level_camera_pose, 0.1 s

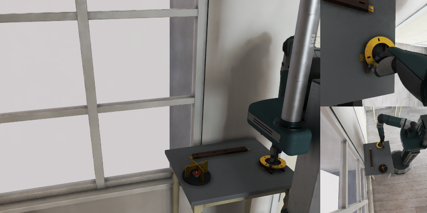R 552 829 1225, -25 80 -54, 34 60 73, 7, tips 24 56 117, 23 80 126, 4 76 125. Camera 863, 0 38 93, 100 1 0
R638707556475580446534560573007t500500500i500500500m500500500

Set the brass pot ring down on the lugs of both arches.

R638705557473577442533564569000t494511493i499489499m500499500
